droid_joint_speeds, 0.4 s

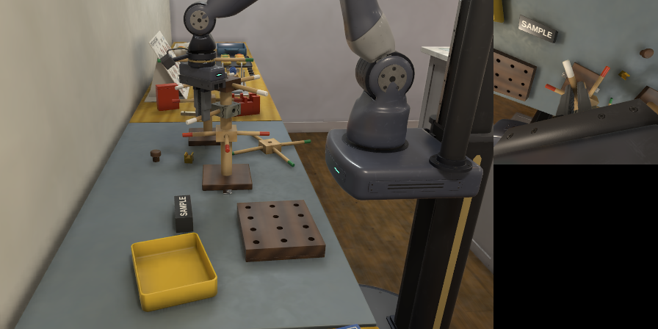R joints 2 31 91 0 57 134, 493 -12 1004, 1 0 -100, 70 -72 0, 10. Torso joints 550. Base. Camera 462 1009 1323, -7 -91 -40, -100 7 1

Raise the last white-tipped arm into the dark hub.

[-0.05, 0.05, -0.08, 0.00, 0.03, 0.05, 1.00, 0.000, 0.000, 0.000, 0.000]
